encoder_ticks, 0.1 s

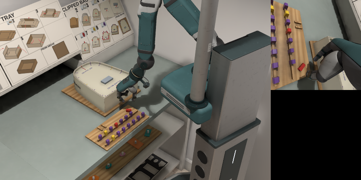R joints -42 34 145 -27 -16, 314 233 882, 1 -21 -98, 57 81 -17, 19, tips 15 23 124, 15 70 125, 6 44 74. Torso joints 717. Base. Camera -830 993 1979, 65 -46 -60, -57 -82 1
1573,2438,3693,1740,1865,19,15,23,124,15,70,125,6,44,74,717,0,0,2048

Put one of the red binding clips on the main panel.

1569,2493,3687,1675,1844,19,15,22,124,15,71,125,6,44,75,717,0,0,2048
